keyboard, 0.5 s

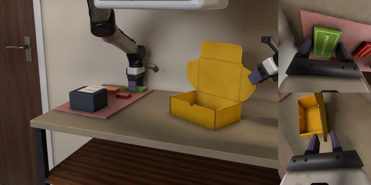R 417 269 1134, -50 64 58, 77 2 64, 34. L -15 419 1582, 0 100 0, -44 0 -90, 71. Base. Camera 451, 0 27 96, 100 0 0

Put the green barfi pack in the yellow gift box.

R> a4 f5 w6 x34 L> f6 x17
